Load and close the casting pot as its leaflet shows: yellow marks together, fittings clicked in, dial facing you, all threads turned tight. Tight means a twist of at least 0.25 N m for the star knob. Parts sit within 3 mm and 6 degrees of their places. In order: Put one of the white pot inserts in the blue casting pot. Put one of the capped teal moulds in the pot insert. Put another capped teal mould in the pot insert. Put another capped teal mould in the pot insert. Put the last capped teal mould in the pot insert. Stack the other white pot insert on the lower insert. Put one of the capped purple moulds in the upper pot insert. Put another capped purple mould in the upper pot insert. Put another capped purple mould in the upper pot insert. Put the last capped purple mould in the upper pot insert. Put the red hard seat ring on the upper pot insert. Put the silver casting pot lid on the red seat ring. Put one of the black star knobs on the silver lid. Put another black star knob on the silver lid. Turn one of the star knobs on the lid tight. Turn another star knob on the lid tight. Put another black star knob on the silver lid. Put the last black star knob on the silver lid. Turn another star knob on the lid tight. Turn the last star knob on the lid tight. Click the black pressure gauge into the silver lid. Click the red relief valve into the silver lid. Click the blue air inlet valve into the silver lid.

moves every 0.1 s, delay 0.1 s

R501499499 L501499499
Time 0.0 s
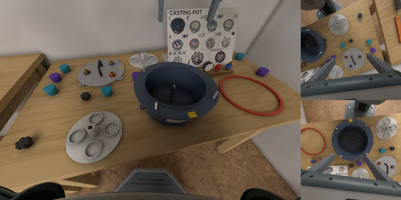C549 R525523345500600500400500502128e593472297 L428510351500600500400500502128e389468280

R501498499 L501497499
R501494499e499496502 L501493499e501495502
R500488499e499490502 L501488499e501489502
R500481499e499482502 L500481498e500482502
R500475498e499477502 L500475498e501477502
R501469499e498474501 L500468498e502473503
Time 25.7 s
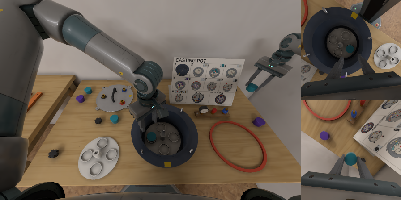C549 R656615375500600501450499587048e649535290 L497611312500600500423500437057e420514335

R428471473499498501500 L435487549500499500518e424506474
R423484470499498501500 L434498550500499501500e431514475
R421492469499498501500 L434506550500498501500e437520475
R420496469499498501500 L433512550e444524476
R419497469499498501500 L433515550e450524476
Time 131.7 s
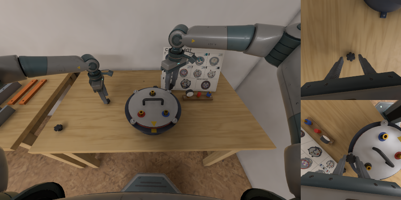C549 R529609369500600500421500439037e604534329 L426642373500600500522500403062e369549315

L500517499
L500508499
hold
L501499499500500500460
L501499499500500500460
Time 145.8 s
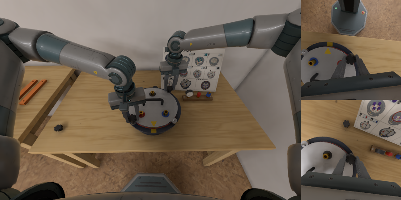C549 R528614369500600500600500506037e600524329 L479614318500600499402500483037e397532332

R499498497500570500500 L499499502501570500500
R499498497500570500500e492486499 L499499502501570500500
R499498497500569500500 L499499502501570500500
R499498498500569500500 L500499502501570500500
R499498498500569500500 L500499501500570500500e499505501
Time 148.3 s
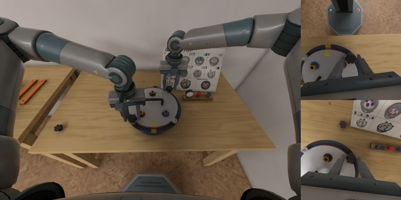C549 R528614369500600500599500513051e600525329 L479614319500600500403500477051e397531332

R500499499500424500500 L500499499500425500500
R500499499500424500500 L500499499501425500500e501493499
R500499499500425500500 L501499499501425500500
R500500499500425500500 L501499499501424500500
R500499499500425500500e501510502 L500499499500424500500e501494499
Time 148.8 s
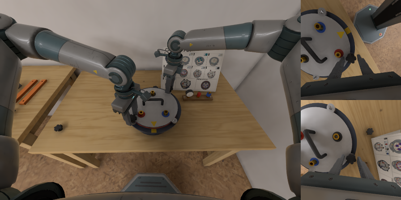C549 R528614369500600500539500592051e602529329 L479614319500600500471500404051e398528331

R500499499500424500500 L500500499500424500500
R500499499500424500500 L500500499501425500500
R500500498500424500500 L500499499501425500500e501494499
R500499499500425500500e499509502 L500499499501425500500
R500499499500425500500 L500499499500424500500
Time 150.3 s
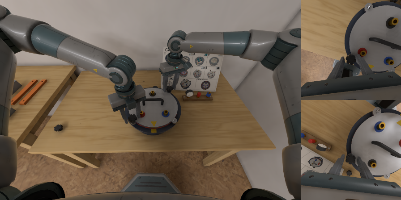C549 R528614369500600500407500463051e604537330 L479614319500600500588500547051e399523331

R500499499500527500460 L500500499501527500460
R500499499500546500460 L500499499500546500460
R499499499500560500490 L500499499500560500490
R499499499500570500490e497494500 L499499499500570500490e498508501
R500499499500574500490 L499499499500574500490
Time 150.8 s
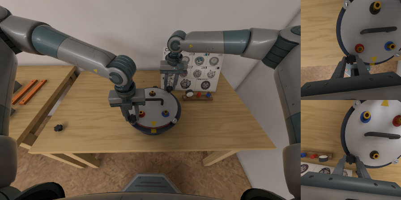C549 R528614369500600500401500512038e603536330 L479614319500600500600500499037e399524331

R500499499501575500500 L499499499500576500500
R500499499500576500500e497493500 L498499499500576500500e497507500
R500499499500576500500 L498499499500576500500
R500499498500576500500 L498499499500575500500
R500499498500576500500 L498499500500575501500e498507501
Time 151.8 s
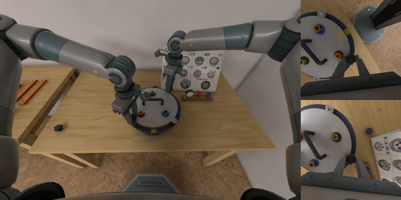C549 R528614369500600500559500581037e602529329 L479614318501600499450500413037e397529332

R500498497500576500500 L498499501501575500500
R500498497500576500500 L498499501501575500500e499507501
R500498497500575500500 L498499502501575500500
R500498497499575500500 L498499502501576500500e498504500
R499498497499575500500 L499499502501576500500
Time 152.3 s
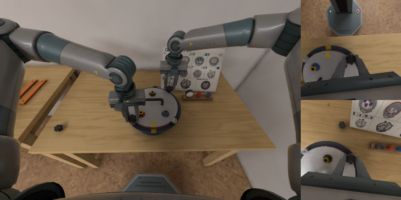C549 R528614369500600501599500490037e600524329 L479614318500600499400500500037e397532332

R499498497500576500500 L499499502501576499500
R499498497500576500500e492486499 L499499502500575499500e498507500
R499498497500576501500 L500498502500575499500
R499498498500575501500 L500498501500575499500
R499498498500572501500 L500498501500572499500e498507500
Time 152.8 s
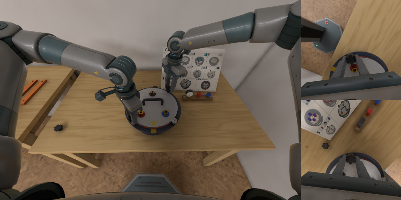C549 R529614369500600500541500409037e598519328 L479615318499600500449500586037e397534332

R499498498500552500500 L500498501500553499500
R499498498500530500500
L500498500500512500500
hold
hold
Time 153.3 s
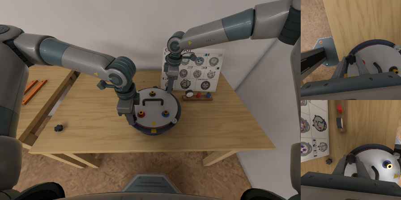C549 R529615369500600500485500401037e596515328 L479615319500600500504500600037e397536333

hold
R499498498500487500514 L500498500500487500514
R499498498500473500500 L500498500500473500500
R499498498500453500500 L500499499500453500500e500496499
R500499499500439500500e504513502 L500500499500439500500
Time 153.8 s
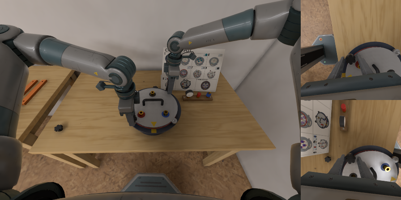C549 R528615369500600500501500400051e596516328 L479615319500600500489500599051e397536333

R500499499500430500500 L501500499500430500500
R501499499500427500500 L501499499500426500500e500495499
R500499499500425500500 L500499499500425500500
R500499499500425500500 L500499499500425500500
R500500499500424500500 L500499499500425500500e500495499
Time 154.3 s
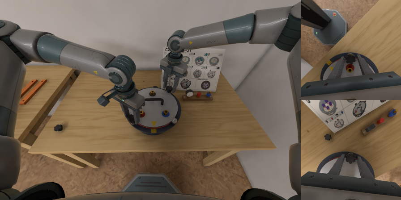C549 R528614369500600500582500443051e599520328 L479614319500600500412500547051e397533332

R500499500500425500500 L500499499500425500500
R500500499500425500500e503512502 L500499499500424500500
R500499499500425500500 L500499499500424500500e500493498
R500499499500424500500 L500499499500424500500
R500499499500424500500 L500499499501425500500
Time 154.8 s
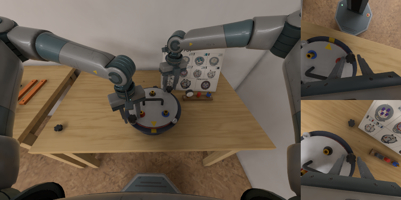C549 R528614369500600500591500542051e601525329 L479614319500600500415500448051e397531332

R500499499500424500500 L501499499501425500500
R500499499500425500500e502511502 L501499499501425500500e501494500
R500499499500425500500 L500499499500424500500
R500499499500425500500 L500499499500424500500e501492499
R500499499500424500500 L500500499500424500500
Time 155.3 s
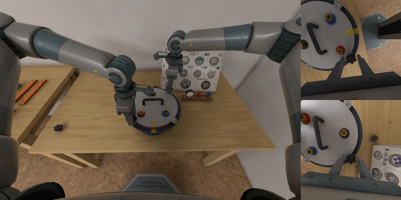C549 R528614369500600500509500600051e602530329 L479614319500600500502500400051e398528331

R500499499500424500500 L500499499501425500500
R500500499500424500500e500509502 L500499499501425500500e502494499
R500499499500425500500 L500499499501425500500
R500499499500425499500 L500499499500424500500e502492499
R500499498500425499500 L500499499500424500500
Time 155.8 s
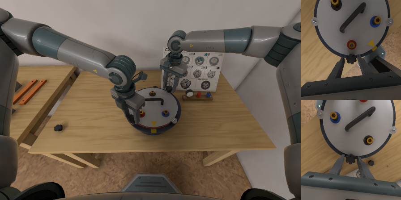C549 R528614369500600500418500557051e603534330 L479614319500600501587501452051e398525331

R500499499500424500500 L500499499500424500500
R500499499500428500500 L500499499500428500500e502495499
R501499499500448500500 L500499499500448500500
R500499499500470500500 L500499499500470500500
hold
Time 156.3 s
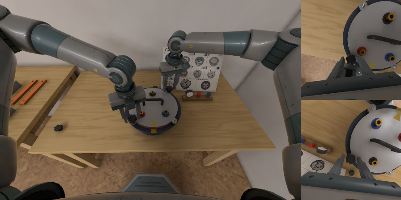C549 R528614369500600500405500469051e604537330 L479614319500600500591501542051e399523331

hold
hold
hold
R500499499500513500460 L500499499501513500460
R500499499500527500460e498495500 L500499499501527500460
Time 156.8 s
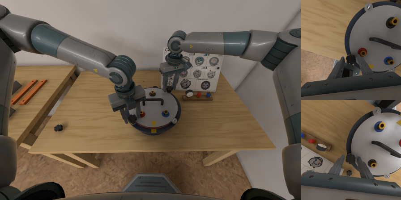C549 R528614369500600500407500463051e604537330 L479614319500600500588501547049e399522331

R500499499500546500460 L500500499500546500462
R499499498500560500490 L500499499500560500500e499506501
R500499498500570500490 L499499499500570500500
R500499498500574500490 L499499499500574500500
R500499498500575500500 L499499499500575500500e497508501
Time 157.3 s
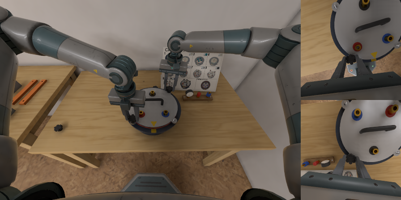C549 R528614369500600500405500532038e603535330 L479614319500600500598500479037e399524331

R500499498500576500500 L498499499500576500500
R500499498500576500500e497492500 L498499499500576500500e497507500
R500499498500576500500 L498499499500576500500
R500499498500576500500 L497499499500575500500e497506499
R500499498500576500500 L497499500500575500500
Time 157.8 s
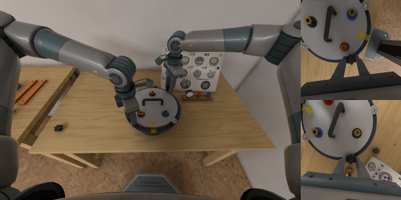C549 R528614369500600500480500598038e602532330 L479614319500600500531500405037e398527331

R500499498500575500500e496492500 L497499500500576501500
R500499498500575500500 L497499500500576501500
R500499498500575500500 L497499501500576501500e499506501
R500499498500576500500 L497499501500575501500
R500499498500576500500e494490500 L497499501501575501500
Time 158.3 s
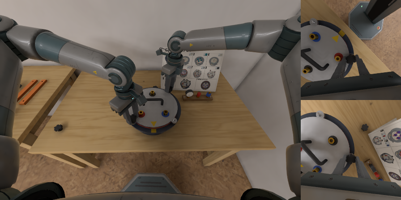C549 R528614369500600500574500567038e601528329 L479614318501600499433500426037e397530332

R500499498499576500500 L498499502501575500500
R500498498499576500500 L498499502501576500500e499504500
R499498498499576500500 L498499502501576500500
R499498498500576500500e493486499 L499499502501576500500
R499498498500575500500 L499499502501575500500
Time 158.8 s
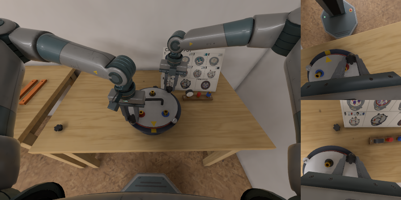C549 R528614369500600500595500469037e600524329 L479614318500600499402500521037e397532332

R499498498500575500500 L499499502501575500500
R499498498500575500500e492486498 L500499502500575499500e499506500
R499498498500576501500 L500499502500576499500
R499498498500572501500 L500499501500572499500
R499498498500553500500 L500499501500553499500
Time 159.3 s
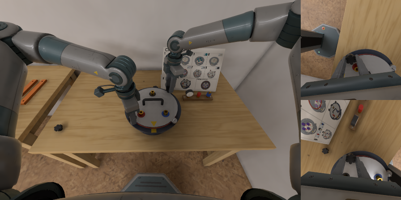C549 R528614369500600500521500402037e597518328 L479614319499600500468500595037e397534332

R499498498500530500500
hold
L501498500500503500500
hold
hold
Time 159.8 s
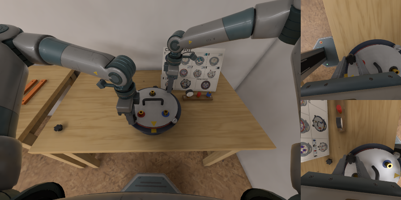C549 R528614369500600500485500401037e596515327 L479614319499600500504500600037e397535332

R499498498500487500514 L501498500500487500514e500497500
R499498498500473500500 L501498500500473500500
R499498498500453500500 L500499500500453500500
R500499499500439500500 L500500499500440500500e500496499
R501500499500430500500 L500500499500430500500
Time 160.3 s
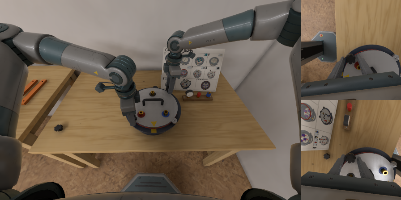C549 R528614369500600500516500401051e597517328 L479614319500600500473500596051e397535333

R501499499500426500500e505516503 L501499499500426500500
R501499499500425500500 L500499499500425500500
R500499499500425500500 L500499499500425500500e500493498
R500499499500425500500e503514503 L500499499500425500500
R500499499500425500500 L500499499500424500500
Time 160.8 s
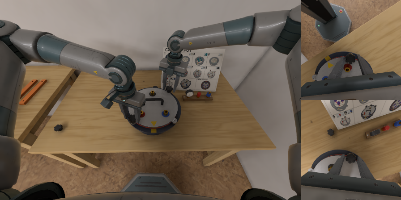C549 R528614369500600500592500462051e599522329 L479614319500600499404500528051e397533332

R500499499500425500500 L501499499500424500500
R500499499500424500500 L500500499500424500500
R500500499500424500500e502512502 L500499499500425500500e501496499
R500500499500424500500 L500499499501425500500
R500499499500425500500 L500499499501425500500
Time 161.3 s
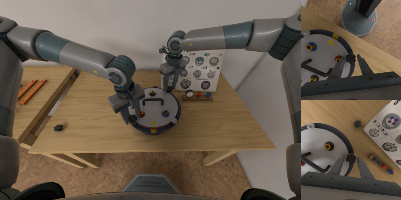C549 R528614369500600500580500561051e601528329 L479614319500600500427500431051e397531332

R500499499500425500500 L500499499501424500500e501494499
R500499499500425500500 L500499499500424500500
R500499499500424500500e501509501 L500499499500424500500e502492499
R500499499500424500500 L500499499500425500500
R500499499500424500500 L500499499500425500500
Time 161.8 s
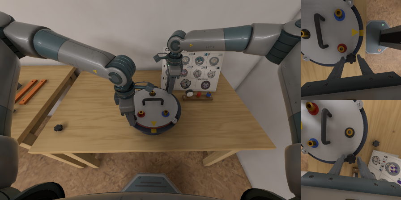C549 R528614369500600500488500599051e602531330 L479614319500600500523500403051e398527331

R500499499500425500500 L500499499500425500500e502494499
R500499499500425500500 L500499499501424500500
R500499499500425500500e498506502 L500499499501424500500
R500500499500424500500 L500499498501424500500
R500499499500424500500 L500499499500425500500e502494499
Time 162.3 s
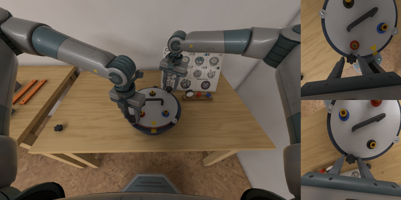C549 R528614369500600500408500539051e603535330 L479614319500600500596501471051e398525331

R500499499500428499500 L500499499500429500500
R500499499500448499500 L500499499500448500500
L500500499500470500500
R500499499500489500500
hold
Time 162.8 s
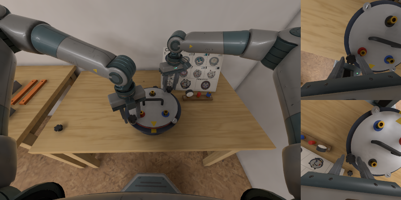C549 R528614369500600500406500465051e603537330 L479614319500600500589500545051e399523331

hold
hold
R500499498500512500460 L500499499500512500460
R500499498500526500460 L500499499500526500460e500502500
R500499499500544500460 L500499499500544500462
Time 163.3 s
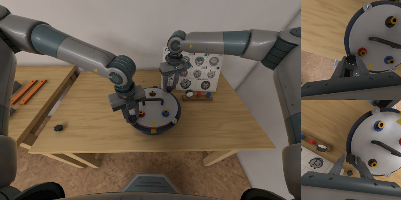C549 R528614369500600500405500469039e603537330 L479614319500600500591500542037e399523331

R499499499500556500490 L500499499500557500500
R499499499500564500490e498494500 L499499499500565500500e498507501
R500499499501568500490 L499499499500568500500
R500499499501569500500 L499499499500568500500
R500499499501570500500 L499499499500569500500e497508501
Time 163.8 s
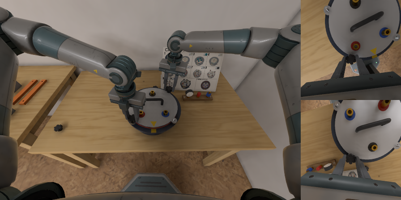C549 R528614369500600500411500546038e603535330 L479614319500600500593500464037e399525331

R500499499500569500500 L498499499500569500500
R500499499500569500500e498493500 L498499499500569500500e496504499
R500499498500569500500 L498499499500569500500
R500499498500570500500 L497499499500569500500
R500499498500570500500 L497499500500569501500
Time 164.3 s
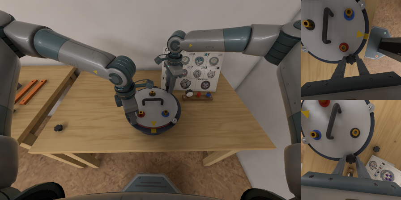C549 R528614369500600500486500599038e602532330 L480614319501600500525500403037e398527331

R500499498500569500500e497491499 L497499500500569501500e497507501
R500499498500569500500 L497499500500569501500
R500498498500569500500 L497499501500569501500e498503500
R500498498500569500500 L497498501500569501500
R500498498500569500500 L497498501500569501500
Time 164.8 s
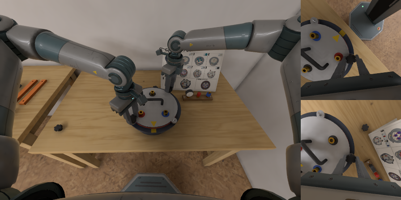C549 R528614369500600500573500568037e601528329 L479614318501600499435500424037e397530332

R500498498500569500500e494490500 L498498502501569501500e499506502
R499498498500569500500 L498498502501569500500
R499498498500569500500 L498498502501569500500e499503500
R499498498500570500500 L498498502501569500500
R499498498500570500500 L499498502501568500500
